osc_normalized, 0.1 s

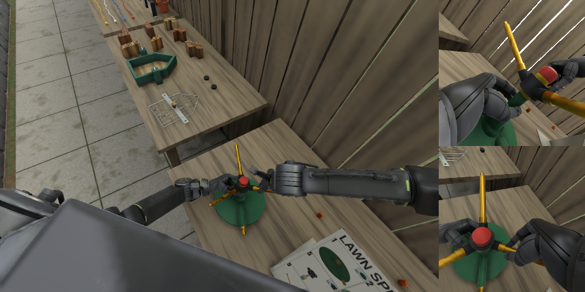R 390 -20 164, -28 28 -92, 93 -15 -34, 1, tips 9 29 104, 14 46 105, 5 38 53, -8 36 47, -18 35 42. L 390 38 99, -20 -98 -3, -98 20 -1, 16, tips 13 -25 104, 20 -53 105, 6 -53 105, -9 -36 47, -18 -35 43. Base. Camera 121 24 769, 52 18 -83, 33 -94 0

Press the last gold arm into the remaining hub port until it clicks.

[0.022, 0.005, 0.001, 0.011, 0.006, 0.106, 0.99, -0.004, -0.006, 0.006, 0.000, 0.013, 0.006, 0.000, 0.000, 0.000, 0.000, 0.000, 0.000, 0.000, 0.000, 0.000, 0.000, 0.000, 0.000, 0.000, 0.000, 0.000, 0.99, 0.000, 0.000, 0.000, 0.000, 0.000, 0.000, 0.000, 0.000, 0.000, 0.000, 0.000, 0.000, 0.000, 0.000, 0.000, 0.000, 0.000, 0.000]
